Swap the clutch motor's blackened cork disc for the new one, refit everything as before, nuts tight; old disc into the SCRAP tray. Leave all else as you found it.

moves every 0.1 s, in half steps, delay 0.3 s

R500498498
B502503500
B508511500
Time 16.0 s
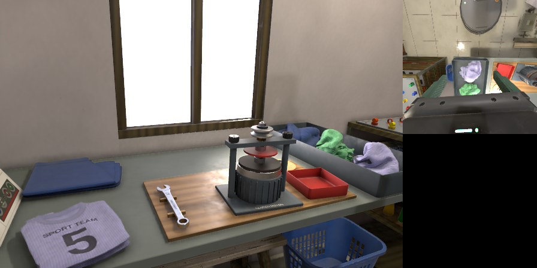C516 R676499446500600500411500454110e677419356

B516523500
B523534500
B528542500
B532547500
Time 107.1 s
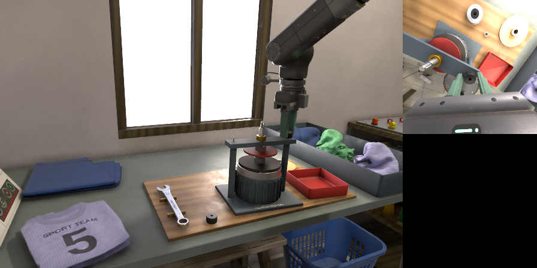C516 R561555446501600500565500576028e589432385

R502498498500398500500
R502498498500394500500
R502498498500392500500
R502496498500392500500
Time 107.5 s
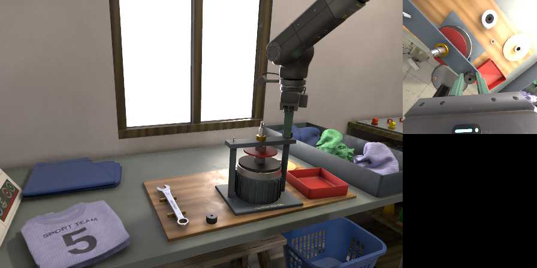C516 R561555446500600500528500596028e589432385

R502496498500392500500
R502496500500390500500
R502496500500390500500
R502496500500392500500
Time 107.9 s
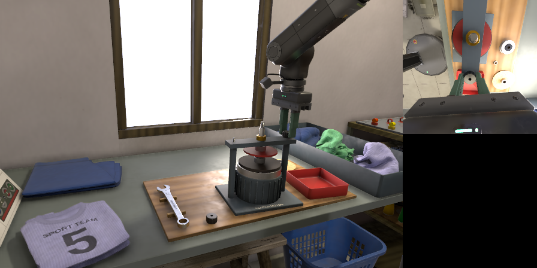C516 R561555446500600500441500581028e589432384

R502496500500392500500
R502496500500392500500
R500496500500392500500
R500494500500392500500
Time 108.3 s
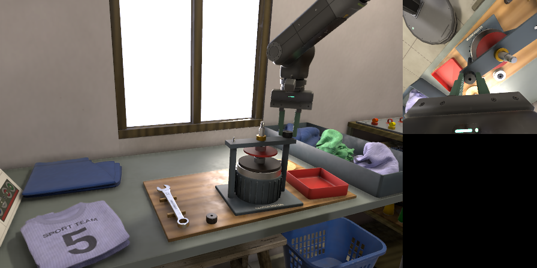C516 R562555446500600500401500511028e590432384

R500494500500390500500
R500494500500390500500
R500494500500392500500
R500494500500392500500
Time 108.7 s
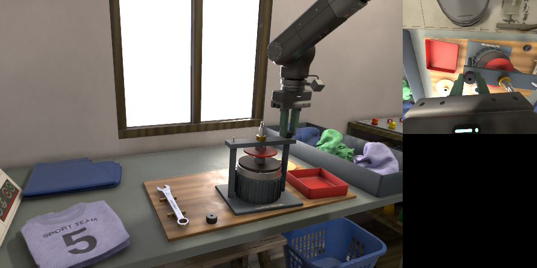C516 R562555446500600500424500435028e590432384

R500494500500392500500
R500494498500392500500
R500494498500392500500
R500494498500390500500
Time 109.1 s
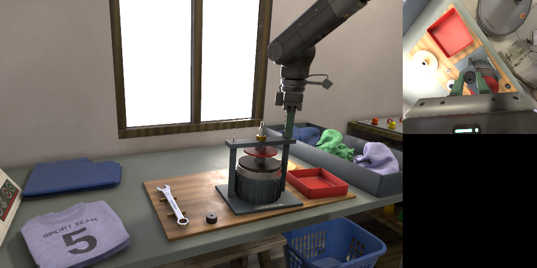C516 R562555446500600500496500400028e590432384

R500492498500390500500
R500494498500392500500
R500498498500392500500
R500500498500392500500
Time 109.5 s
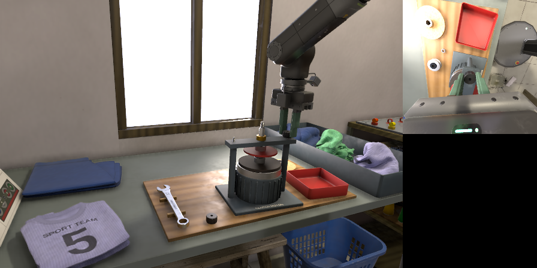C516 R562554446500600500571500430028e590432384

R500498498500394500500
R502498498500408500500
R502498498500426502500
R502498498500458502500
